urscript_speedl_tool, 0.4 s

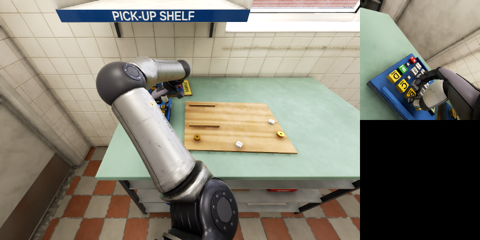R -91 409 491, 1 100 1, -100 1 1, 30, tips 13 17 104, 20 60 105, 5 59 104, -9 33 56. Base. Head -67 45. Camera 458, 0 70 71, 100 0 0

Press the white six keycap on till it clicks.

speedl(in_tool([0.005, 0.000, -0.019, -0.01, 0.03, 0.44]), a=5)
rq_move(142)
set_thumb([0.000, 0.000, 0.000])
set_index([0.000, 0.003, 0.000])
set_middle([0.001, 0.004, 0.001])
set_ring([0.000, 0.000, 0.000])
set_base([0.000, 0.000, 0.000])
set_head([0.00, 0.00])
